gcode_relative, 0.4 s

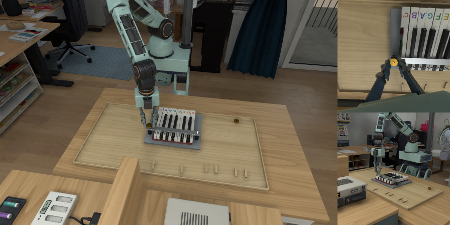R 499 24 89, 0 -1 -100, -29 96 0, 25. Base. Camera 1160 209 779, -73 -10 -68, -15 99 0

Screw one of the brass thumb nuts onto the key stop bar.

G91 G1 X-0.2 Y0.9 Z0.0 A0.1 B-0.3 C-28.9 S0.2
